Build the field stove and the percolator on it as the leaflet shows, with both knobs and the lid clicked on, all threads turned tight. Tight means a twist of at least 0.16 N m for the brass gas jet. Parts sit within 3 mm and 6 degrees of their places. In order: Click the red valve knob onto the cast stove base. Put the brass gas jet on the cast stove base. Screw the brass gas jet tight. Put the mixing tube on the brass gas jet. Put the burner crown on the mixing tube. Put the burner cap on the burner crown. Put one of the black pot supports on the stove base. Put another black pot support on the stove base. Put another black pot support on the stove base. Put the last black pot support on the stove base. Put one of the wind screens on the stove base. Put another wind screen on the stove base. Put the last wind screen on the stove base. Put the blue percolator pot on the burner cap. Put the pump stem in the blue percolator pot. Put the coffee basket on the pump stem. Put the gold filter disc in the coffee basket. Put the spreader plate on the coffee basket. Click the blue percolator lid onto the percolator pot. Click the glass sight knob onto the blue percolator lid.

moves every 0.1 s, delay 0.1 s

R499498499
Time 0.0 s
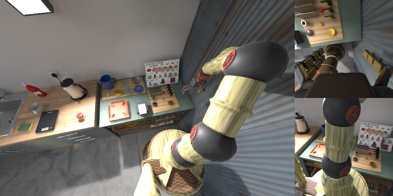C560 R598685370500600500599500512132e569545299

B501503500
B505512500
B510525500
B515536500
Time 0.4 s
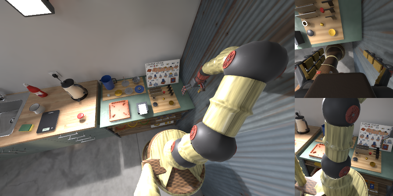C560 R597685370499600500599501512132e567545300

B519546500
B522553500
B523557500
B523558501
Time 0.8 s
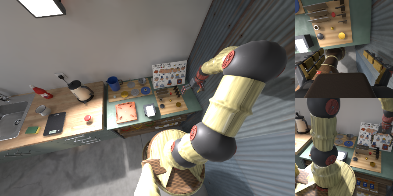C560 R597685370500600500599500512132e571545299

B523557501
B522553500
B519546500
B514536500
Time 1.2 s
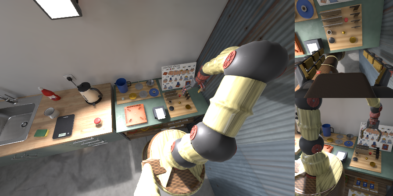C560 R599685370500600500599500512132e573545298

B510525500
B505513500
hold
hold
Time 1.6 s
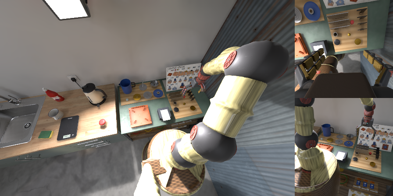C560 R600684369500600500599500512132e572544298

hold
R497499500
hold
hold
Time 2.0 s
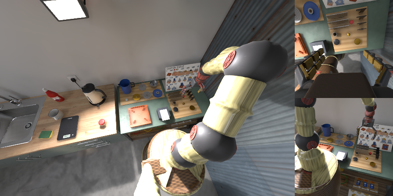C560 R598685370500600500599500512132e568545299

hold
hold
hold
R501504503500505500460
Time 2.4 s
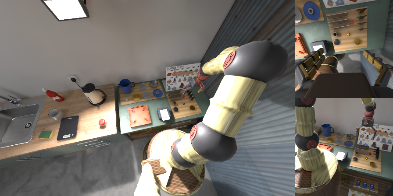C560 R598685370500600500599500512132e569545299

R502511508500510500460
R504516511500514500460
R505518513500517500500
R506519514501518500500
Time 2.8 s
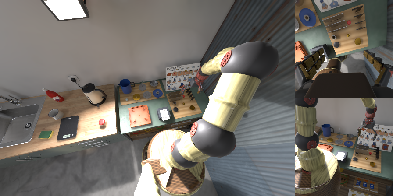C560 R600690374500600499600500495132e571548304

R505520513501518499460
R505519512501517499460
R505518513501517500460
R505518514501518500460
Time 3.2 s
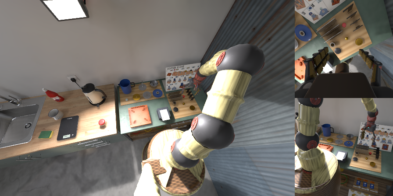C560 R603701381500600499594500465098e575556314

R505519514501518499460
R505519514501517499460
R505519514500517500464
R505519514501518500500
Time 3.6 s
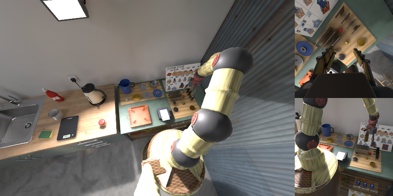C560 R605709387500600499583500444066e577562320

R505519513501518500500
R505519513501518500500
R505518514501517499500
R505519514501517499500
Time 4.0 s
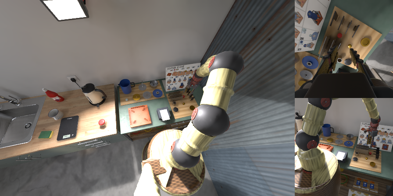C560 R607718393499600499565500424044e580570327

R505519513501518500500
R505519513501518500500
R505518513501517499500
R504515511500515499500
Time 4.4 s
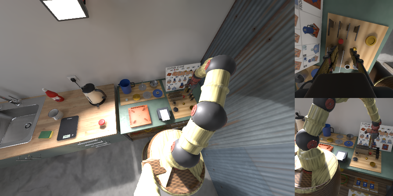C560 R610727400500600500543500410044e583579333

R503511508500511500500
R501504504501506500500
R500500500
hold
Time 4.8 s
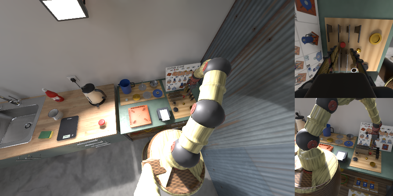C560 R611732402500600499529499404044e584585337

hold
hold
hold
R498497499
hold
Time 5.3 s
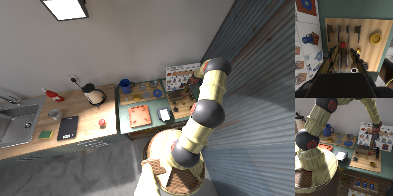C560 R611731403500600500530500404044e584585337

hold
hold
hold
R499505499
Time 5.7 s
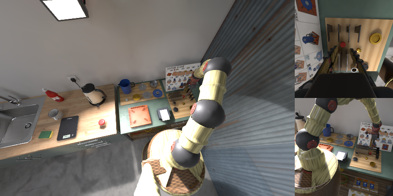C560 R611731403500600500530500404044e584585337

R499512500
R499521500
R499525500
R499528500
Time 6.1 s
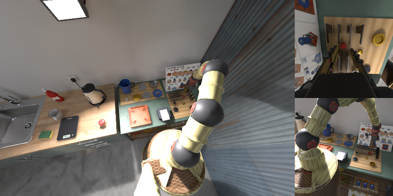C560 R611740403500600499530499404044e585591340

R500527501
R499524499
R499520499
R499514499
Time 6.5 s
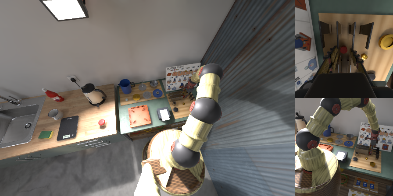C560 R611750404500600499530499404044e586598342

R499509498
R499503499
hold
hold
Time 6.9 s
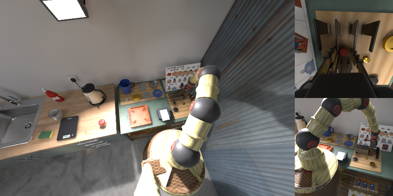C560 R611754404500600500530500404044e587602344

R499498498500500500460
R499498498500500500460
R499498499500500500460
hold
R499499499500500500460
R499499499500500500464
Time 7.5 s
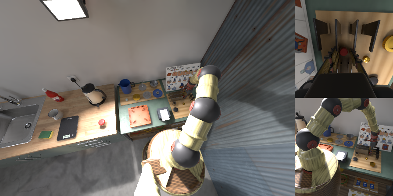C560 R611754404500600500530500404036e587602344

hold
hold
hold
hold
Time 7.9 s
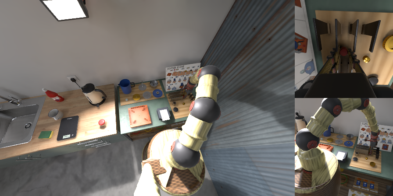C560 R611754404500600500530500404028e587603344

hold
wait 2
R500498498
R499498498
R499498498
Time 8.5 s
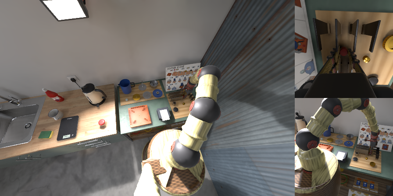C560 R611754404500600499530500405028e587603344

hold
hold
R499489499
R499478499
R499464500
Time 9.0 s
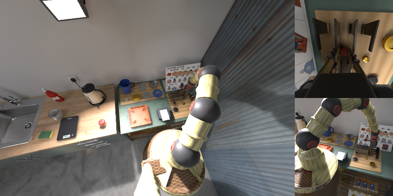C560 R611753403500600499530500404028e587601343

R498458498
R494458495
R486465490500500500500
R474473484
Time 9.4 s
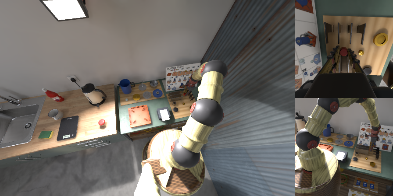C560 R610737403500600500530500404028e584589339

R463480477
R456487472
R453494470
R453498469
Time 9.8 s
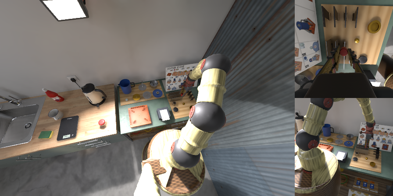C560 R596729394501600501530501404028e576577333

R453500470
R453500470
R453500469
R453500469
